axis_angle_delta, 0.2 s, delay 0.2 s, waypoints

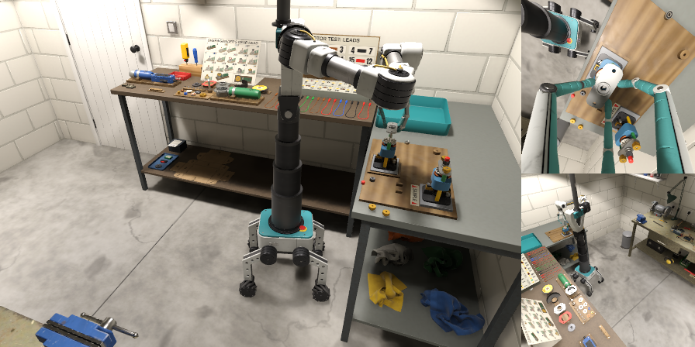R 438 -127 1041, 0 0 -100, 96 -28 0, 46, tips 0 -34 199, 23 13 198, -23 14 198. Base. Camera 22 -1445 1658, -9 83 -54, 100 9 -2

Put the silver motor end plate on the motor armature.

position: 0.0 -0.2 -0.6; rotation: 0.97 -0.14 0.20 0.3; gripper: 3.1; thumb: 0.0 1.4 -0.3; index: -0.2 -0.9 -0.2; middle: 0.2 -1.0 -0.2
base: 0.0 0.1 0.0
